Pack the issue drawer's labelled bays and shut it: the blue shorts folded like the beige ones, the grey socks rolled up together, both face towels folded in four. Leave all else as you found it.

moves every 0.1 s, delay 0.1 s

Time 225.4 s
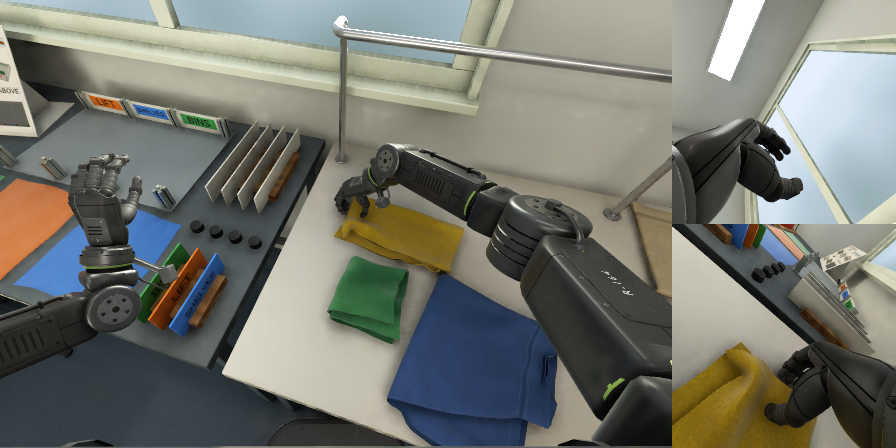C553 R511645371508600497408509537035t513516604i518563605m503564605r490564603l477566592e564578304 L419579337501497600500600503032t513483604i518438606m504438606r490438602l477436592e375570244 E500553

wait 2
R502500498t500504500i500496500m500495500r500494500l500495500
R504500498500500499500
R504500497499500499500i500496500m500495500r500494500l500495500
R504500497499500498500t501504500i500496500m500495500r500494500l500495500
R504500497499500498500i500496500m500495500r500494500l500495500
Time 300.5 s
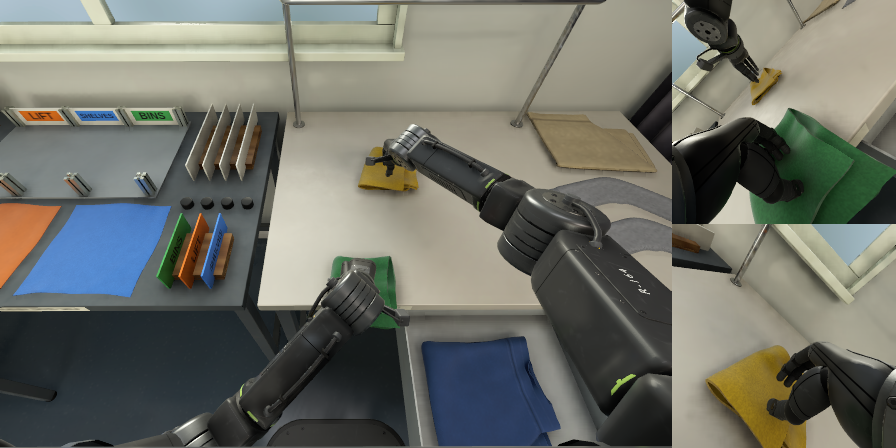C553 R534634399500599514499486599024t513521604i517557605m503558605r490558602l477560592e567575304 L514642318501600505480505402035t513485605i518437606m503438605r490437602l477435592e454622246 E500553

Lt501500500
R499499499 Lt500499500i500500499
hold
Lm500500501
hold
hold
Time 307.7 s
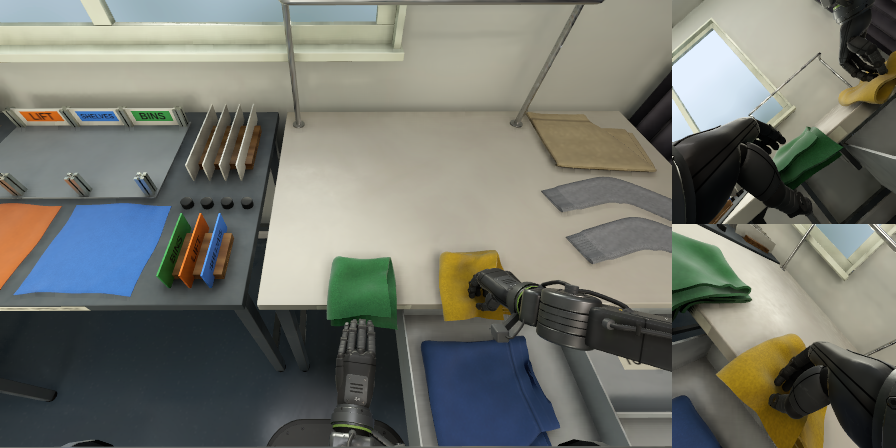C553 R571643312499600505479495598011t513527604i517550606m503551605r490545602l477546592e626561247 L513645290510567573491574433072t513503604i518418605m503418605r490418602l477419589e435621218 E500553

R499490497503500501500t500473501i501530501m500524501r499533502l499532498 L498509508508506499500
R499489496504500501500t500471499i500530499m500526500r500535499l501531496 L497510509508506499500t500502500i500498500
R500489495506500501500t500479498i500521497r501524497l501519496 L498509511508506498500
R500488494507500501500i500509498m500512498r501512497l502509496 L498508511507505498500
R501488490510499502500t500496499i500503499l501505497 L499507512506504499500
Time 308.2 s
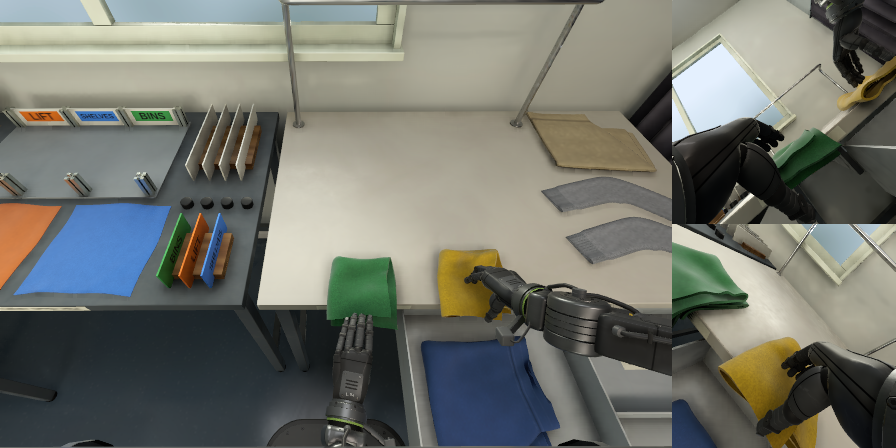C553 R571639311498600510479490597071t512497605i518583606m503579607r489582604l475580590e627558244 L513648294516559579488580442081t513509604i518412605m503412605r490412602l477413586e432621224 E500553

R501488486513498503500 L499507514505504499500
R501489481516498504500 L500506515505504499500
R501490478518497504500 L500505516505503499500
R501492477518497505500 L500504516504502499500
R501495477518498505500 L500502515503501499500
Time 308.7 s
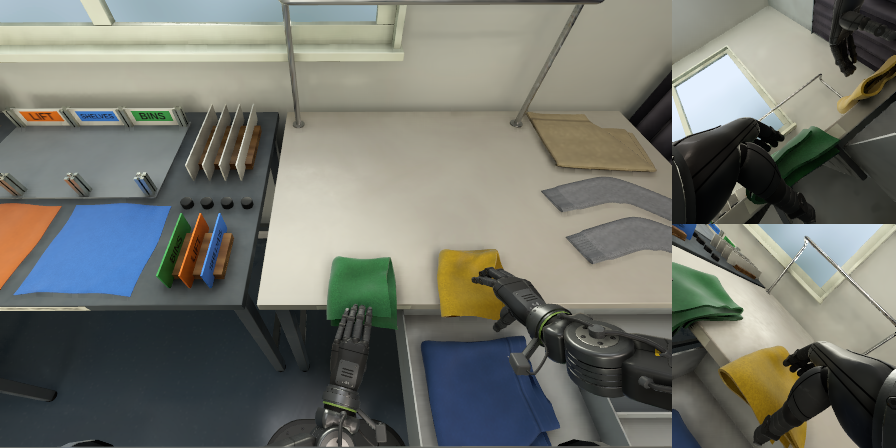C553 R572634306494596528478471593080t512493604i518586605m503586605r489586602l477582589e628553239 L513651300522553582486585449081t513509604i518413605m503412605r490412602l477413586e432622231 E500553

R501499479517499505500 L500501515503501499500
R500502480516499505500 L500500514
R500506481516499505500 L501500514502500499500
R501508482515499504500 L501499514502500499500
R501512482515500504500 L501499514
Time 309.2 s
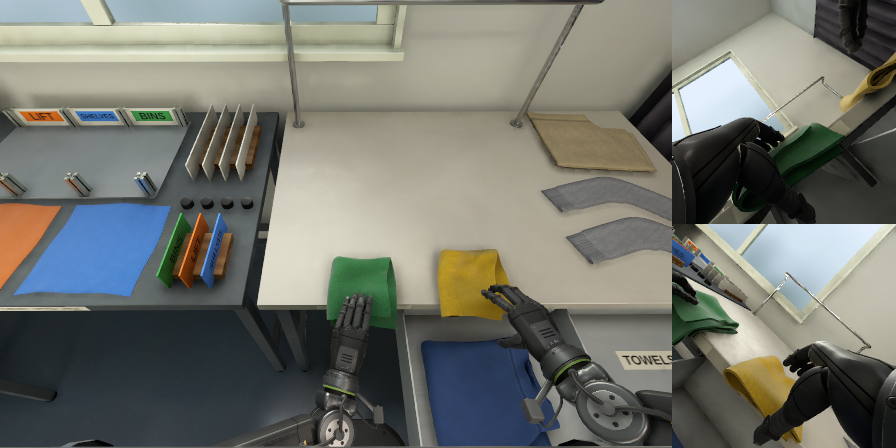C553 R572634299488586550479448583080t512493604i518586605m503586605r489586602l477582589e628553237 L513651306523549584487587453081t513509604i518413605m503412605r490412602l477413586e433622236 E500553

R501514483514500504500 L501498514
R501518483514500504500 L501497514501500500500
R501519484513500503500 L501497512
R500514489510500502500 L501497508
R500508493505500501500
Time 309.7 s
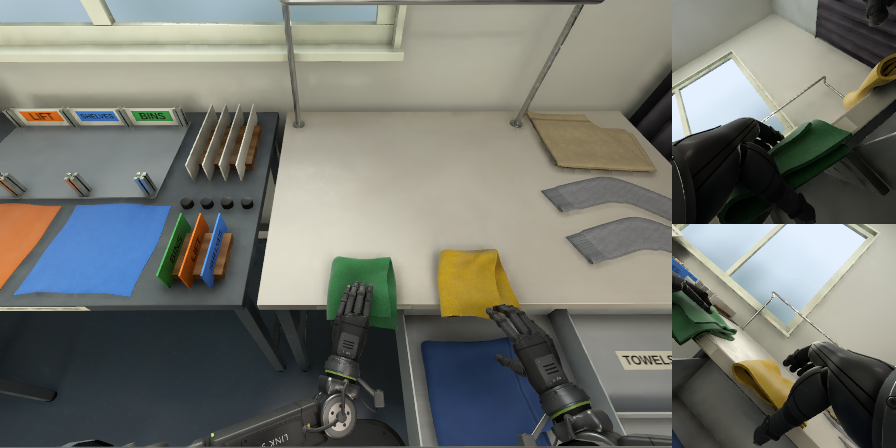C553 R573639292483572567482431570080t512493604i518586605m503586605r489586602l477582589e627563238 L514650312523547585487588455081t513509604i518413605m503412605r490412602l477413586e435623240 E500553

R499502497
L499499500
hold
hold
R499502502501500500500 L499499499t500492501i500505501m500505500r500505500l500503502
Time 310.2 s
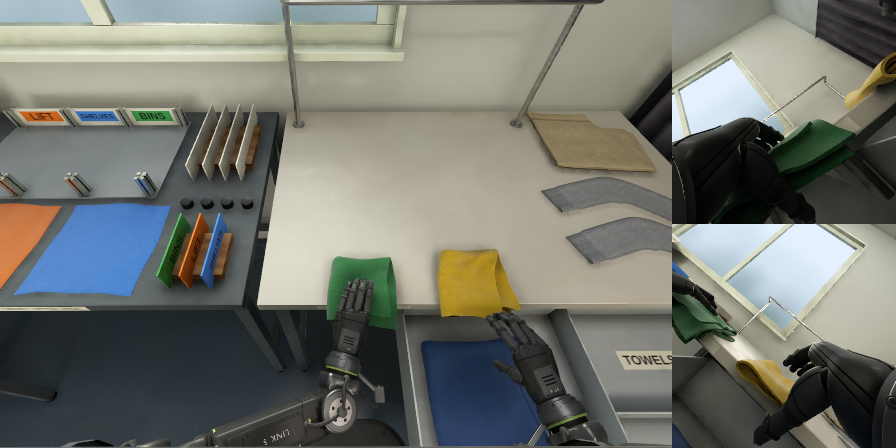C553 R573641291482569570483428567080t512493604i518586605m503586605r489586602l477582589e626566238 L514650314523547585487588455081t513509604i518413605m503412605r490412602l477413586e435623240 E500553

R498505504502500501500 L499498498
R498507506503500501500 L499497498i500504500m500505500r500505500l500503502
R498508506504500501500 L499496498t500496499i500503499m500505500r500505500l500503502
R498508507 L499496498t500496499i500503499m500505500r500505500l500504502
R499507508503500500500 L499497498t500495500i500505500m500505500r500505500l500504502
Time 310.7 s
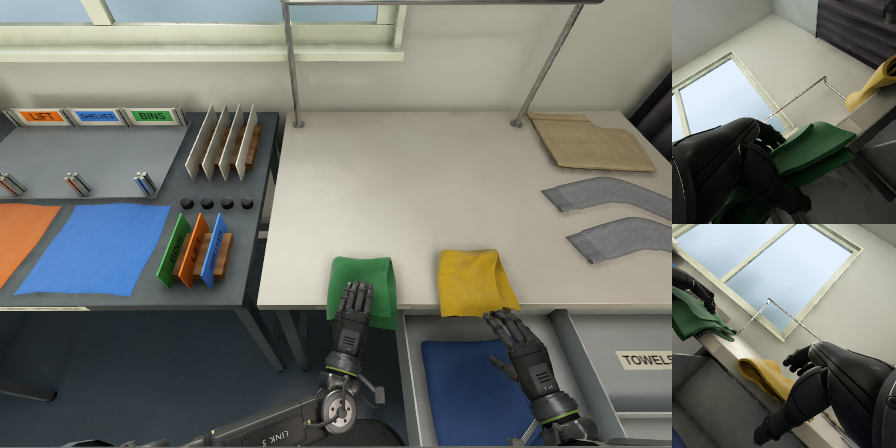C553 R573644293481567572484425564080t512493604i518586605m503586605r489586602l477582589e625569239 L514649313523547585487588455067t513500604i518420605m503420605r490420602l477418589e435622240 E500553

R499506509 L499497498t500493500i500506500m500505500r500505500
R499505509502500500500 L499497498i500506500m500505500r500505500l500504502
R499504510502500501500 L499497497t500495500i500506500m500505500r500505500l500504502
R499504511 L499498497501500499500t500495500i500506500m500505500r500505500l500504501
R500503513e497505508 L499498497502500499500t500495500i500506500m500505500r500505500l500505501
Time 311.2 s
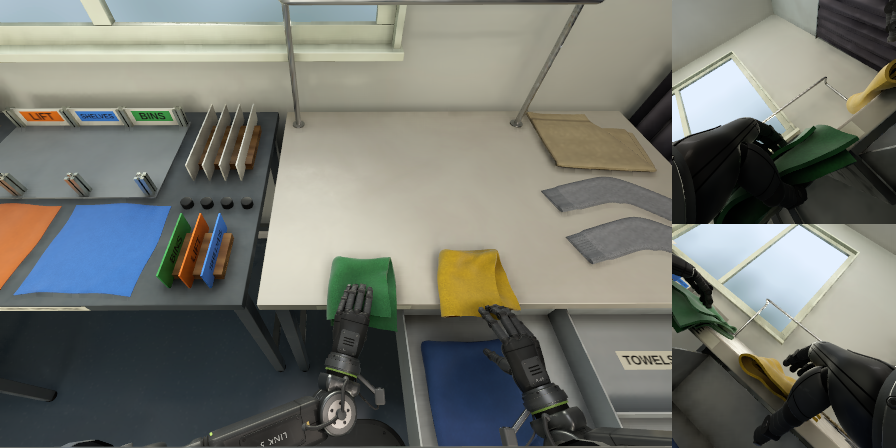C553 R572646297481564574484423562080t512493604i518586605m503586605r489586602l477582589e624573241 L514648312523547585487588455051t513492604i518428605m503427605r490427602l477424591e434622239 E500553

R501503514501500500500 L499499497503500499500t500495500i500505500m500505500r500505500l500504500
R501502515 L499499497503500499500i500505500m500505500r500505500l500501499
R501502515 L499499497503500499500t500496500i500505500m500505500r500505500l499499499
R501501514 L499498497i500505500m500505500r500505500l499498498
R500501513 L499498497502500499500t500496500i500505500m500505500r500505500l499497498
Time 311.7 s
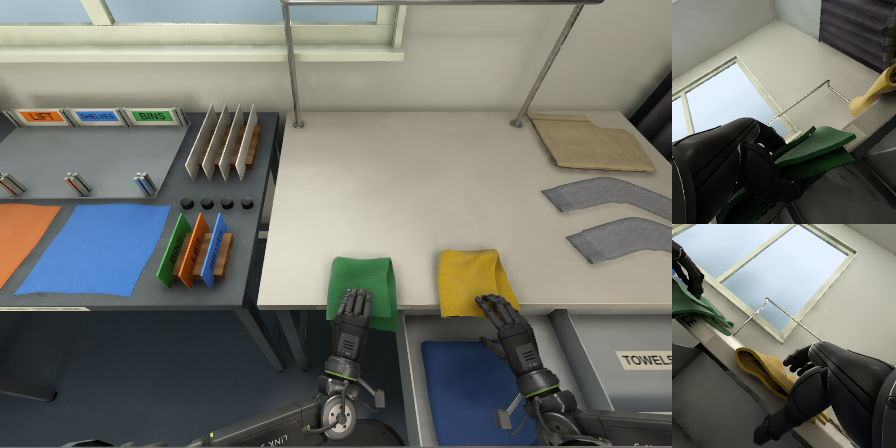C553 R573648303480563575484423561080t512493604i518586605m503586605r489586602l477582589e623575243 L514648311524544587488590458037t513485604i518436605m503435605r490435602l478432593e434622240 E500553

R500501511501500500500 L499498497i500505500m500505500r500505500
R500501510 L499498497502500500500t500496500i500505500m500505500r500505500l500502499
R500500509 L499498496i500505500m500505500r500505500l500505500
R500500509 L499497496t500496500i500505500m500505500r500505500l500506500
R500500508 L499497496501500499500i500505500m500505500r500505500l500506500
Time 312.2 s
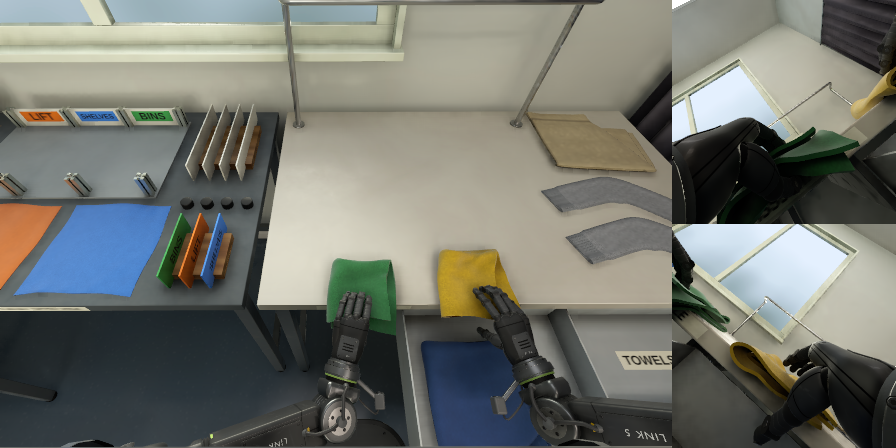C553 R573649308480563575484422561080t512493604i518586605m503586605r489586602l477582589e622576245 L514647310524542588489591460025t513481604i518443605m503443605r490443602l477434592e434622239 E500553

R500500507 L499497497t500496500i500506500m500505500r500506500l500505500
R499500507 L498497497t500496500i500506500m500505500r500506500l500505500
R499499506 L498497497t500496500i500506500m500506500r500506500l500505500
Lt500496500i500507499m500506499r500506499l500505500
Lt500496500i500508499m500506499r500507499l500505500
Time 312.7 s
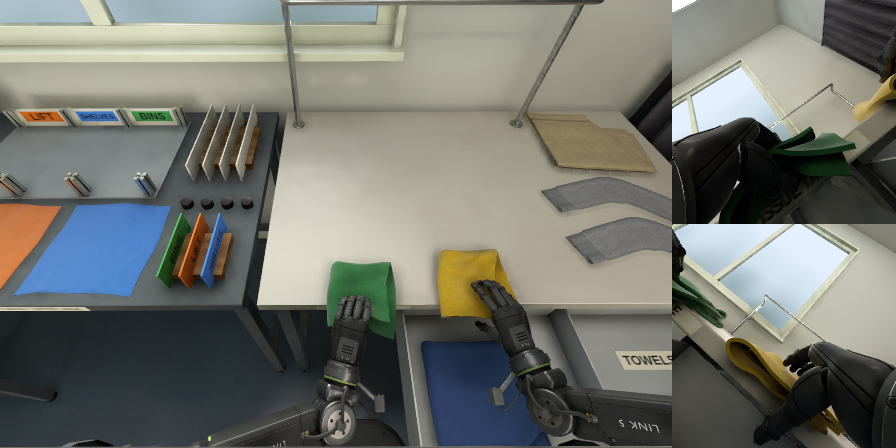C553 R573649311480563575484422561080t512493604i518586605m503586605r489586602l477582589e621577246 L514646309525541588489591461014t513476605i518450606m503449606r490450603l477442592e433622239 E500553

Lt500495500i500508499m500506499r500506499l500505500
Lt500494500i500508499m500506500r500506500l500505500
Lt500498499m500507499r500506499l500505500
L499500499i499504499m500508499r500507499l500505500
Lm500509498l500505500
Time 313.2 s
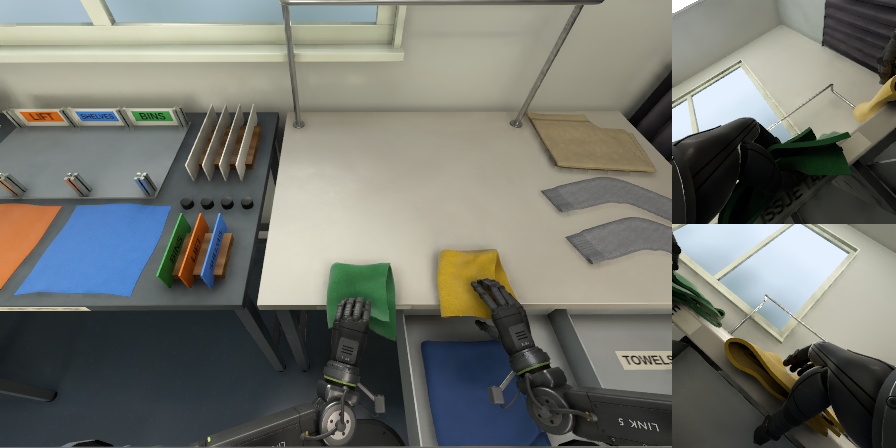C553 R574649312480563575484422561080t512493604i518586605m503586605r489586602l477582589e621577246 L514646309525541588489591461011t513478605i518454607m503454607r489456603l477450592e433622239 E500553

Lt500488498i499507498m501504498l500509500
L499501499500500500500t501482496i499510497m501504497r501505498l500508500
Lt502477494i499512496m501505496r502505498
R499500500
Li499513495m501507496l501501500
hold
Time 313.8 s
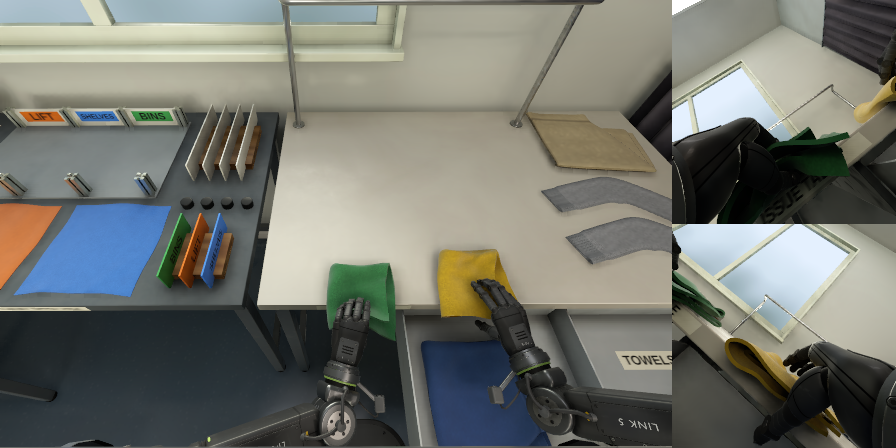C553 R573649312480563575484422561080t512493604i518586605m503586605r489586602l477582589e621577246 L514645309525540588489592461008t513475605i518455606m503455607r489458604l476460592e433622239 E500553

hold
R498501501t500506500i500494500m500495500r500495500l500495502
R497503501
R497503502t500505500i500495500m500495500r500495500l500495502
R497503501t500504500i500495500m500495500r500495500l499495501
Rt500505500i500495500m500495500r500495500l499496500
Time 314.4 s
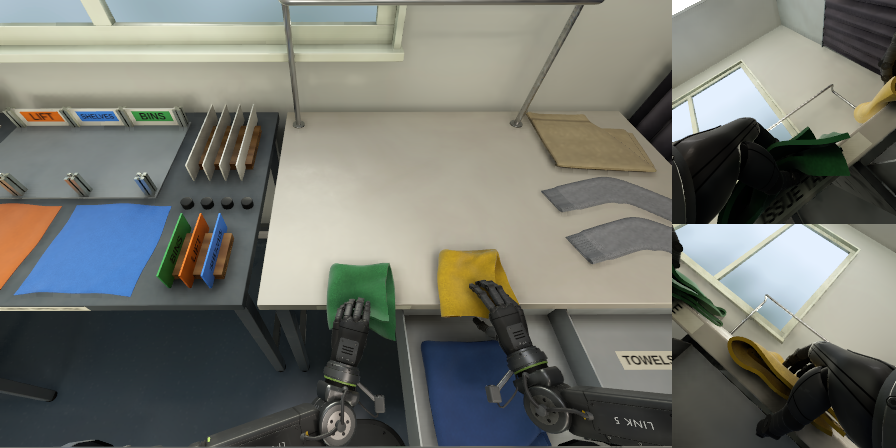C553 R573650312480563575484422561069t513499604i518579605m503581605r489581602l478575592e621578246 L514645309524540588489591461008t513476605i518456606m504455607r489458604l477460592e433622239 E500553

R498500498t500505500i500495500m500495500r500495500l499497500
R499499496t500505500i500495500m500495500r500495500l500500499
R499498494t500505500i500494500m500495500r500495500l500502498
R499497493t500505500m500495500r500495500
R499497493t500504500i500495500m500495500r500495500
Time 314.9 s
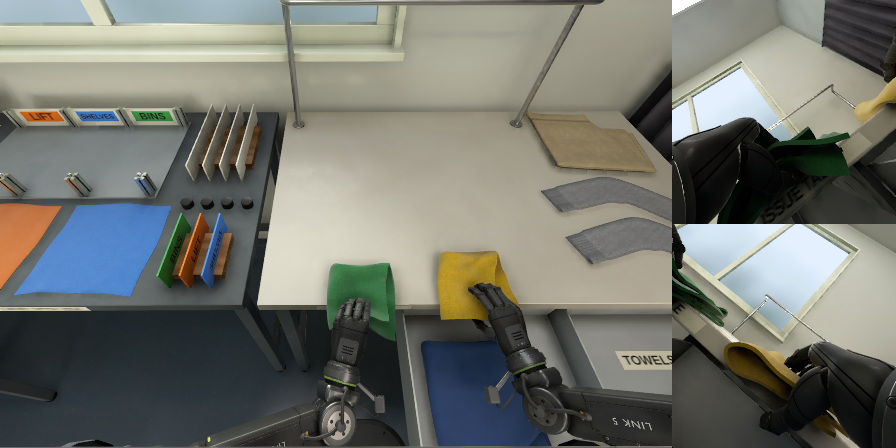C553 R573650312480563575484422561055t513506605i518573605m503574605r490574602l478569593e621578246 L514645309524540588489591461008t513476605i518456606m504455607r489458604l477460592e433622239 E500553

R499497493501500500500t500504500i500494500m500495500r500495500l499498499
R498496494t500504500m500495500r500495500l500495500
R498496495t500504500i500495500m500495500r500495500l500494500
R498496497501500500500t500504500i500495500m500495500r500495500l500494500
R499497498t500504500i500495500m500495500r500495500l500494500
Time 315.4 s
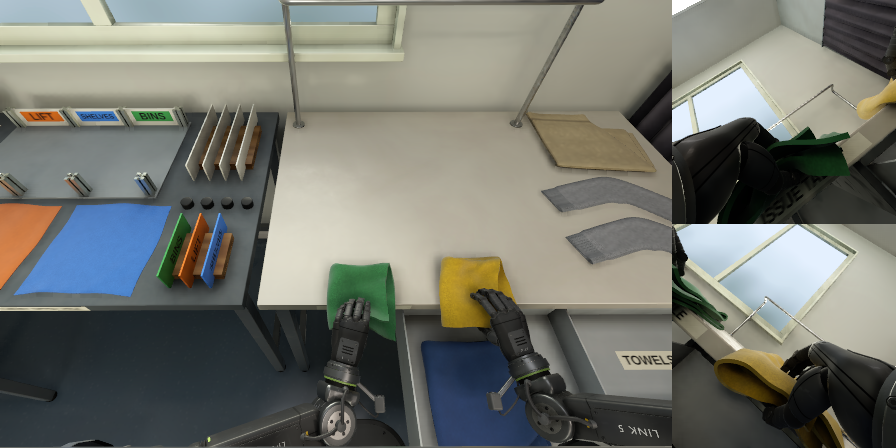C553 R572649309480562576484422560043t513512605i518568605m503568605r490567602l477566592e621577245 L514645309524540588489591461008t513476605i518456606m504455607r489458604l477460592e433622239 E500553

R499497499501500500500t500504500i500495500m500495500r500495500l500495500
R499497499502500500500t500504500i500495500m500495500r500495500l500495500
R499497500t500504500i500495500m500494500r500495500l500495500
R499497500502500501500t500504500i500495500m500494500r500495500l500495500
R499497500t500505500i500495500m500494500r500494500l500495500
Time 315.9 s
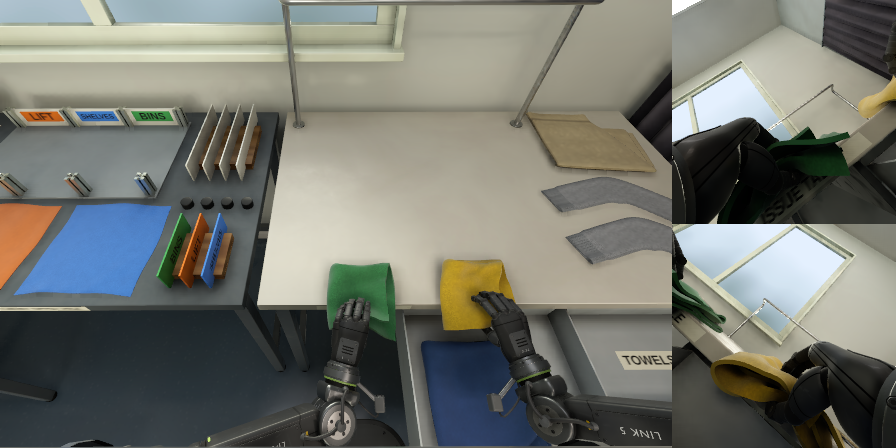C553 R572647309480560577485420558031t513518605i518561605m503561606r490560602l477557592e622577245 L514645309524540588489591461008t513476605i518456606m504455607r489458604l477460592e433622239 E500553

R498497501502500501500t500505500i500494500m500494500r500494500l500495500
R498497501t500505500i500494500m500494500r500494500l500495500
R498497501502500500500t500505500i500494500m500493499r500494500l500495500
R498497501502500500500t500505500i500493500m501493499r500494499l500495500
Rt500505499i500493499m501493499r500493499l500495500
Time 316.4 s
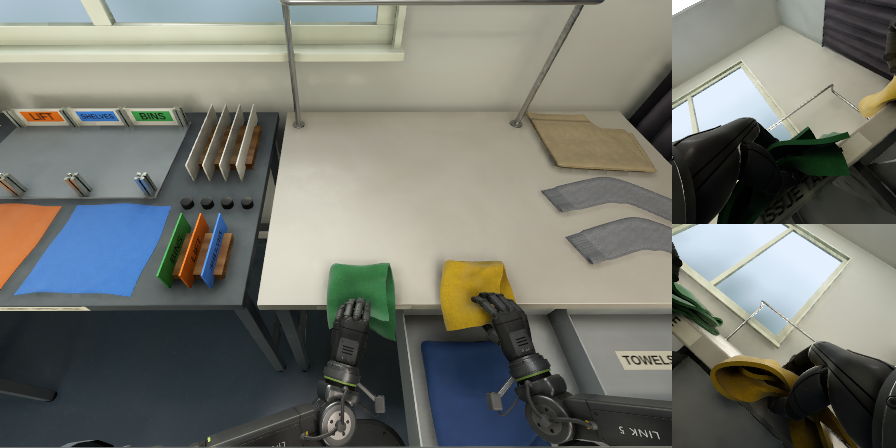C553 R572646309480558579485419557017t513524605i518554606m503553606r489552603l477549592e621578245 L514645309524540588489591461008t513476605i518456606m504455607r489458604l477460592e433622239 E500553

Rt500506499i500492499m500494499r500494499l500495500
R499499500i500492499m500493499r500494500l500495500
Rt500501500i500492499m500493499r500494500l500495500
Ri500496499m500493499r500493499
Rm500492499r501492499l501498500
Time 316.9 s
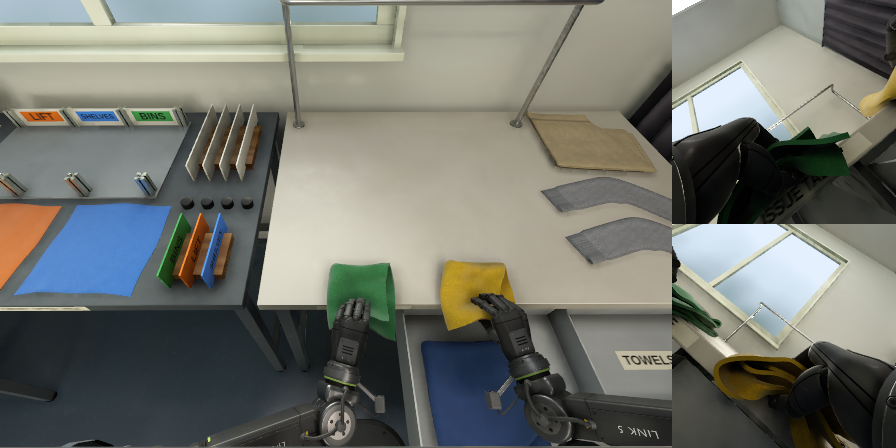C553 R572645310480557579485418555011t513525605i518549607m503548607r489546603l476542592e621578245 L514645309524540588489591461008t513476605i518456606m504455607r489458604l477460592e433622239 E500553

hold
Rt500511498i499492498m501496498r501496498
Rt501517495i499489497m501494496r501494497
Rt501521493i499487495m501493495
Rm501492496r501495498
hold
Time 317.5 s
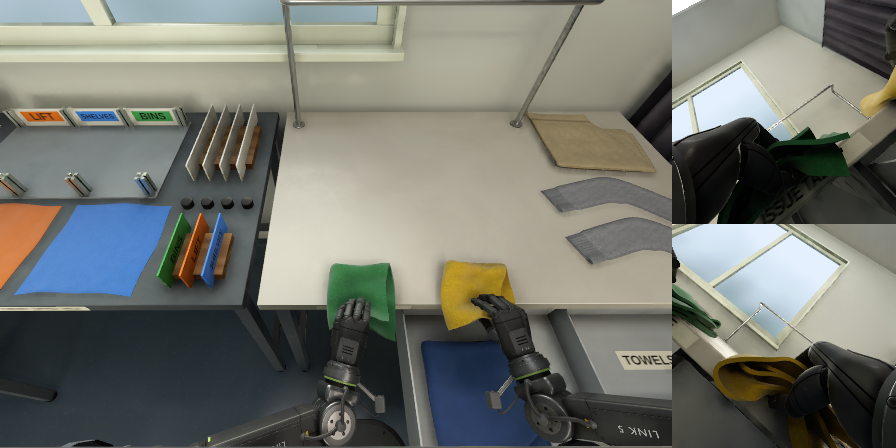C553 R572645310480557580485418555008t513526605i518547606m503546607r488543604l477540592e622578245 L514645309525540588489591461008t513476605i518456606m504455607r489458604l477460592e434622239 E500553

Ri499487496r502495498
hold
hold
hold
Rt501519494
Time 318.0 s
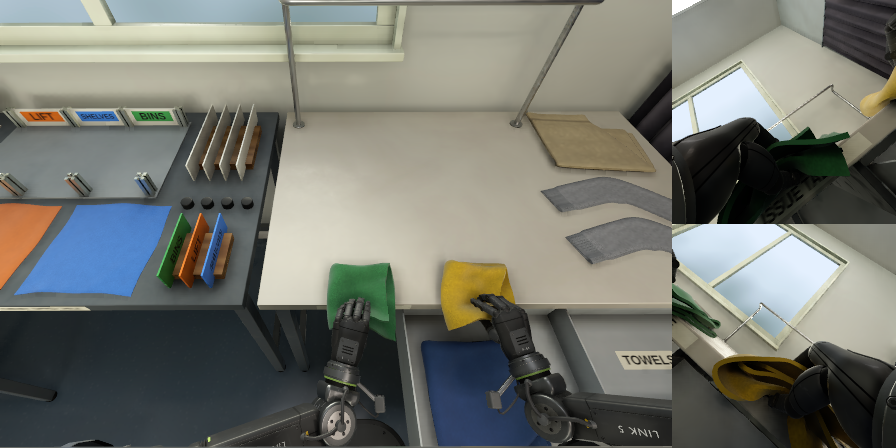C553 R572645310480557580485418555008t513526605i519546607m504546607r489543604l477540592e621578245 L514645309525540588489591461008t513476605i518456606m504455607r489458604l477460592e433622239 E500553

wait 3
R498491500498500500500 L500490500496500501500
R498480500496500499500 L500478501493500502500
R497472501495500499500 L500469501491500503500
R496468501495500499500 L500466502490500502500m500507497
R495467503494500499500 L501465504490500502500
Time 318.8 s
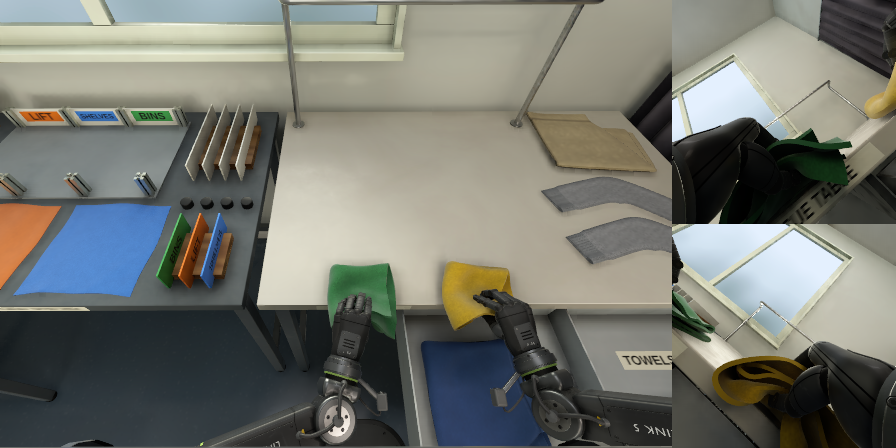C553 R571639310480561577485420559007t513526605i519546607m504545607r490541603l477540592e623573244 L514639309523548585487588454007t513476605i518456606m504455606r490459603l477460592e431622236 E500553

R494467506494500499500t501519494 L502466507490500502500
R493468510494500498500 L503467510491500503500t501479494
R492468513494500498500 L504468513491500503500
R491468516493500498500 L505469515490500503500
R490470517493500498500 L505471516491500502500
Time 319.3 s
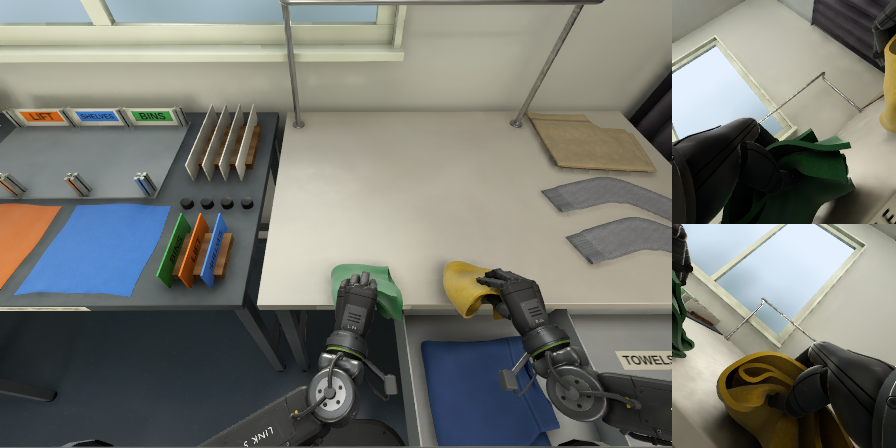C553 R569626314482568571483427566007t513526605i519546607m504545607r490540603l477540592e627562242 L515626313521561577484579441007t513476605i518456606m504456606r490460603l477460592e433622232 E500553

R492478512 L504479512493501501500
hold
Li499512495m500507497
L499499499500500500500
hold
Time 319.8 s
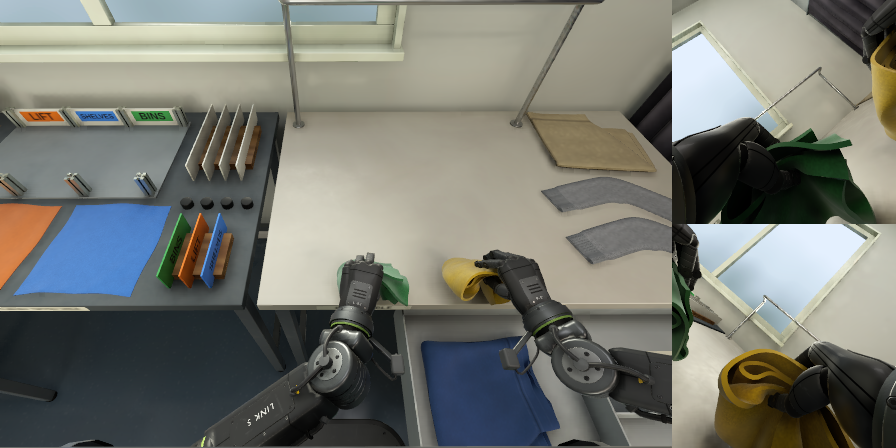C553 R567620318483572568482430570007t513526605i519545607m504545607r490540603l477540592e628557241 L517620317520567571482574435007t513476606i519457606m503456607r490460603l477460592e438623235 E500553

Lt501477493i497512495m501507496
hold
hold
L499499499
hold
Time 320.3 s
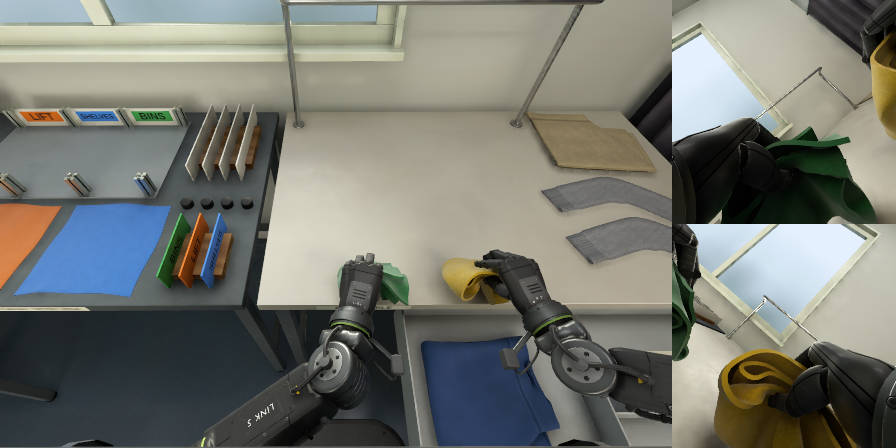C553 R567620318483572568482430569007t513526605i519545607m504545607r490540603l477540592e628557241 L517620317520567571482574436007t513475606i519456606m503456606r490460603l477460592e438623235 E500553

hold
hold
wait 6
Re500503494
hold
Re500505491
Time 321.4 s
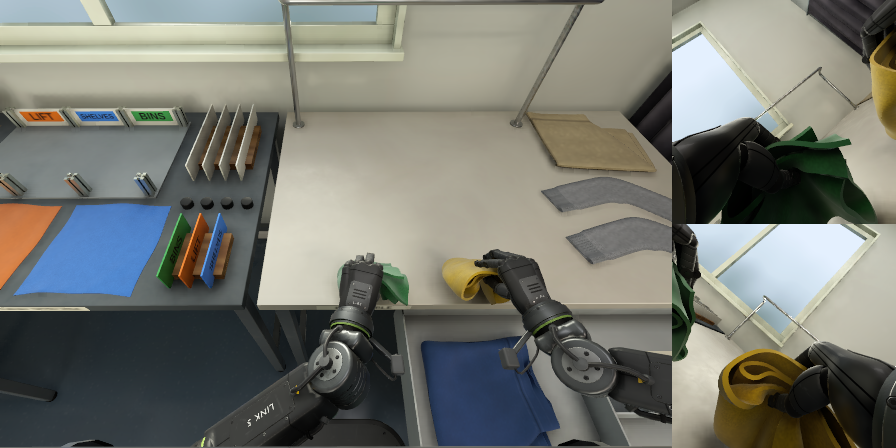C553 R567620318483572568482430569007t513526605i519545607m504545607r490540603l477540592e628557241 L517620317520567571482574436007t513475606i519456606m503456606r490460603l477460592e438623235 E500553

hold
R499499499500500500500e500506489
Re499507490
Re499509486
Re498512482
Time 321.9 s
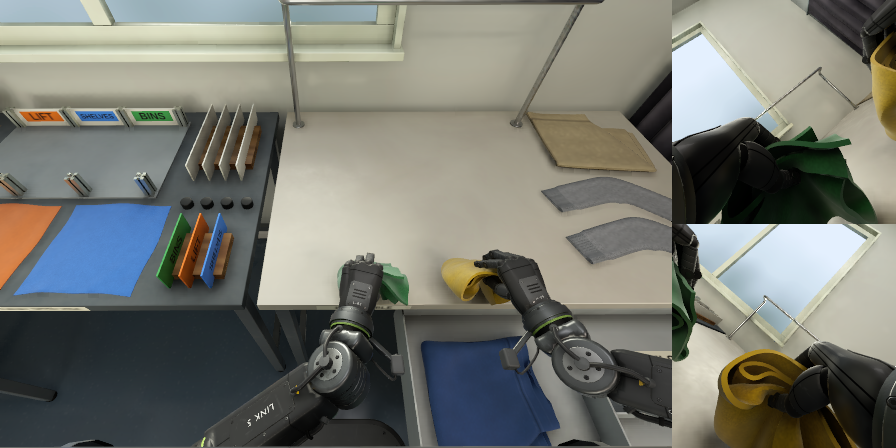C553 R567620318483572567482430570007t513526605i519545607m504545607r490540603l477540592e627560237 L517620317520567571482574436007t513475606i519456606m503456606r490460603l477460592e438623235 E500553

R499499499e495519475
Re492525466
Re486534456
Re478542450
R501499499e471546449
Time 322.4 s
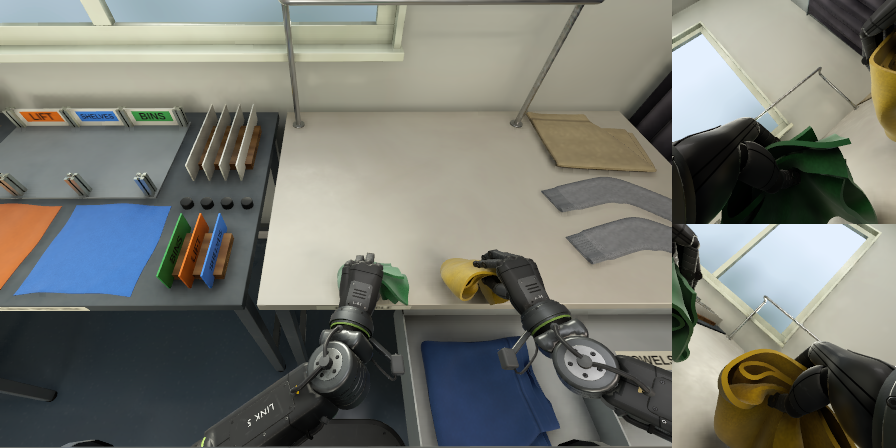C553 R566620318483572567482431570007t513526605i519545607m504545607r490540603l477540592e625568226 L517620317520567571482574436007t513475606i519456606m503456606r490460603l477460592e438623235 E500553

Re467544454
Re467540462
Re469534471
Re475525480
hold
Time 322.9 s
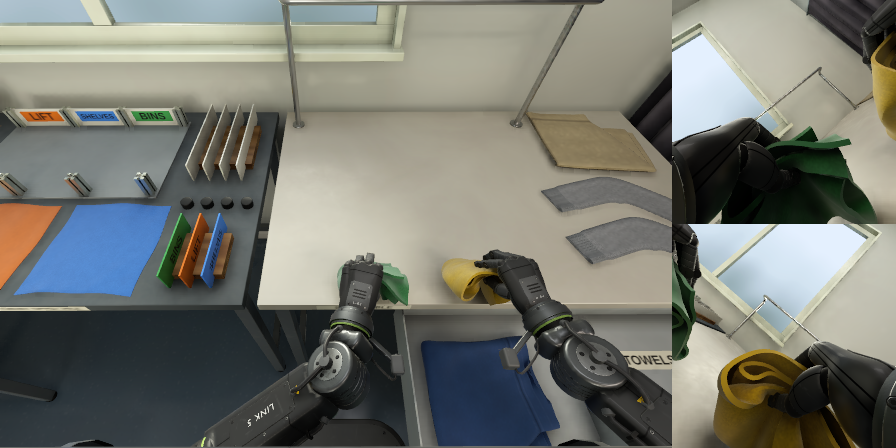C553 R567620318483572567482431570007t513526605i519545606m504545607r490540603l477540592e613585209 L517620317520567571482574436007t513475606i519456606m503456606r490460603l477460592e438623235 E500553

hold
hold
hold
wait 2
B500499500
B498494500
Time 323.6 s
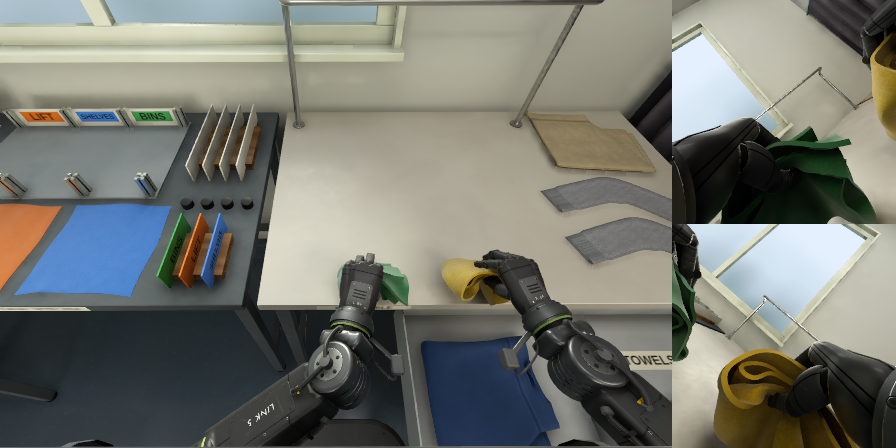C553 R567620318483572568482430569007t513526605i519545606m504545607r490540603l477540592e609589206 L517620317520567572482574436007t513475606i519456606m503456606r490460603l477460592e438623235 E500553

B494487500
B491479500
B488471500
B486464499
B483458499
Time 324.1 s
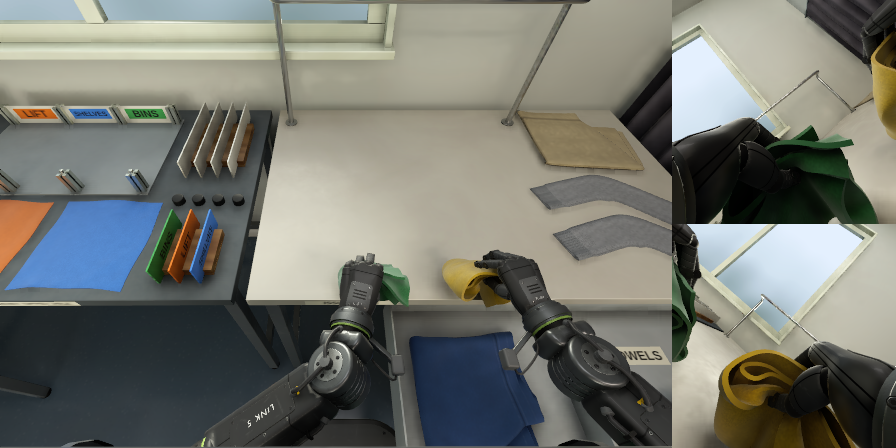C553 R567620317483572568482430569007t513526605i519545606m504545607r490540603l477540592e610589206 L517620317521567571482574436007t513475606i519456606m504456606r490460603l477460592e439623235 E500553

B481452499
B479447500
B477443500
B475440499
B474438499
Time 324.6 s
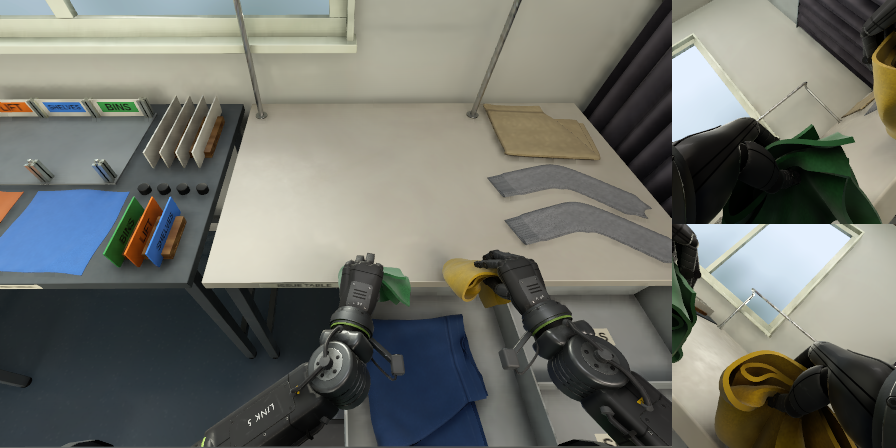C553 R567620318483572568482430570007t513526605i519545606m504545607r490540603l477540592e609589206 L517620317520567571482574436007t513475606i519456606m503456606r490460603l477460592e439623235 E500553

B474436499
B474435499
B474436499
B475438499
B476440499
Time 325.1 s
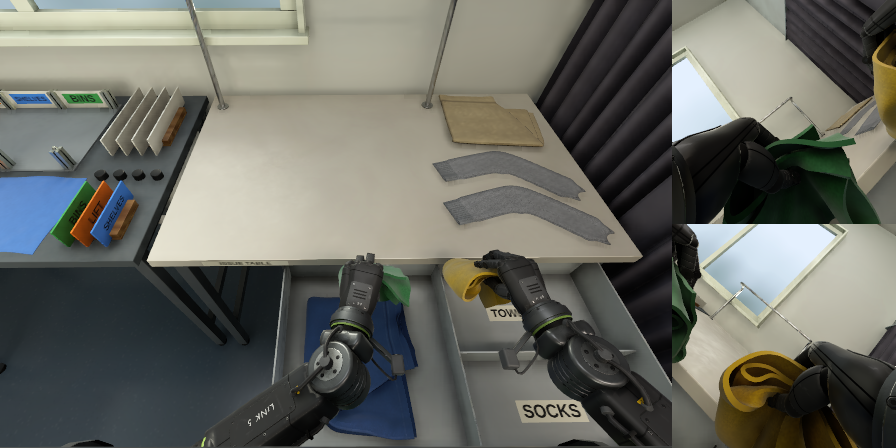C553 R567620318483572568482430569007t513526605i519545606m504545607r490540603l477540592e609589206 L517620317520567572482574436007t513475606i519456606m503456606r490460603l477460592e438623235 E500553

B477443499
B479448500
B481453500
B483459499
B485465499
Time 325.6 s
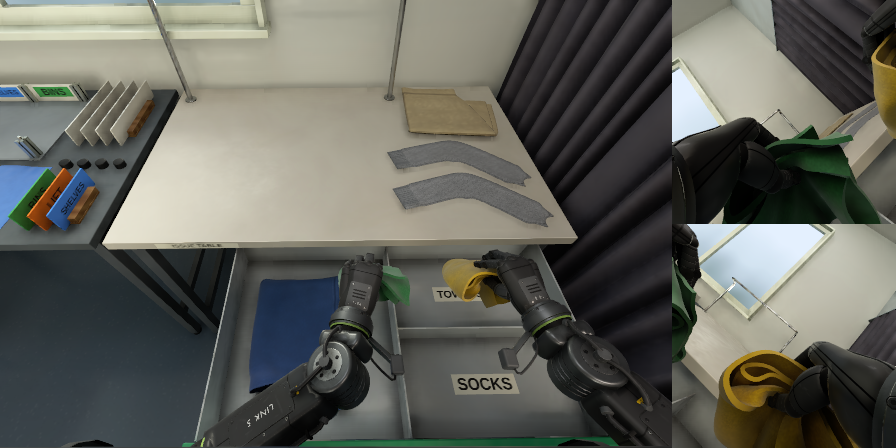C553 R566620318483572568482430569007t513526605i519545606m504545607r490540603l477540592e608589207 L516620317520567572482574436007t513475606i519456606m503456606r490460603l477460592e437623235 E500553

B489472500
B492479500
B495487500
hold
hold
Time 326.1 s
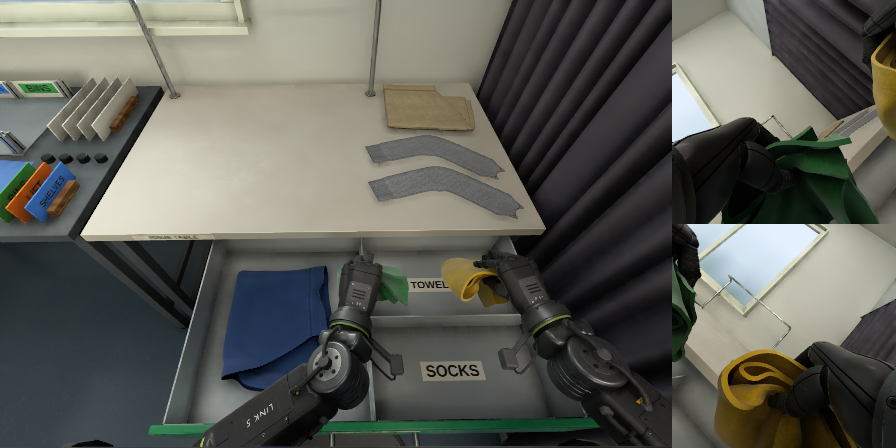C553 R566620318483572568482430569007t513526605i519545606m504545607r490540603l477540592e608589207 L516620317520567572482574436007t513475606i519456606m503456606r490460603l477460592e437623235 E500553

hold
hold
hold
hold
hold
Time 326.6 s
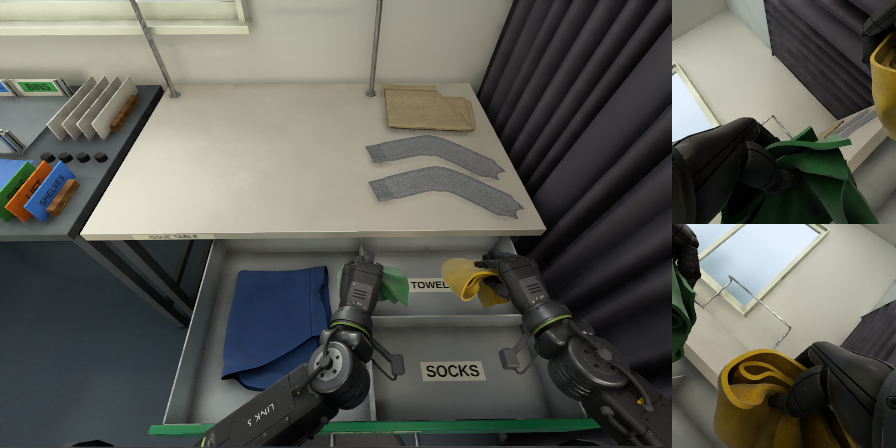C553 R567620318483572568482430569007t513526605i519545606m504545607r490540603l477540592e609589206 L517620317520567572482574436007t513475606i519456606m503456606r490460603l477460592e438623235 E500553

hold
hold
hold
hold
hold
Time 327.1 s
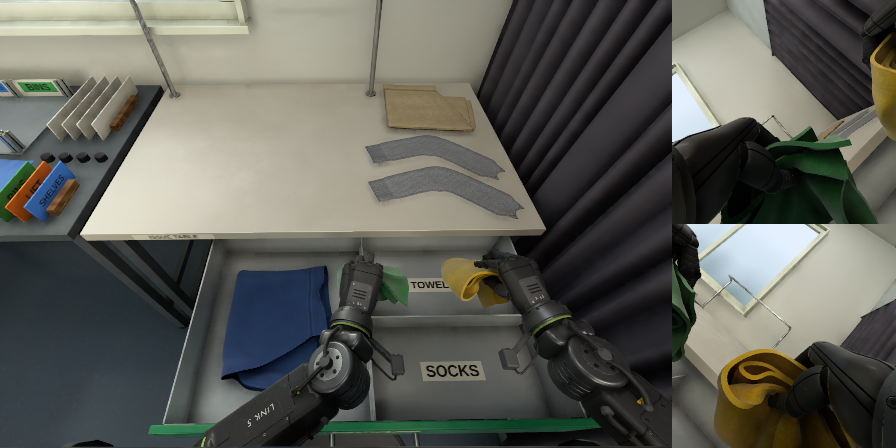C553 R567620318483572568482430569007t513526605i519545606m504545607r490540603l477540592e609589206 L517620317520567572482574436007t513475606i519456606m504456606r490460603l477460592e438623235 E500553

hold
hold
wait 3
R510503511 L513503511
R520507523500501500500 L527508523499499500500
R528512532500502500500 L536513531498499501500
